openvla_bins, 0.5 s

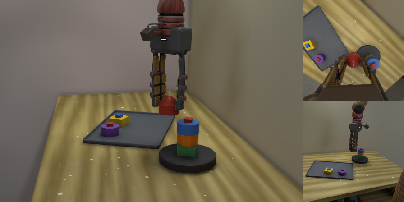R 44 -3 936, -1 97 26, 76 18 -62, 50. Camera 1228, 0 -97 -25

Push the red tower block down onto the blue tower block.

157 122 73 128 128 128 79
